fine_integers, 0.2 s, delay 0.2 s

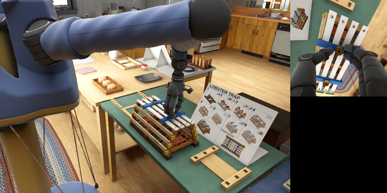R 632 -264 981, -3 -1 -100, -89 -45 3, 30, tips 0 -27 176, 15 25 178, -15 26 178. Camera 96 -1127 1575, 35 82 -45, 92 -39 1
63213,-26373,98071,26567,-16312,-351,2967,0,-2668,17610,1517,2526,17793,-1517,2572,17766

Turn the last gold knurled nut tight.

63093,-26266,98076,30842,-4778,-152,2993,0,-2679,17607,1517,2559,17803,-1517,2582,17760
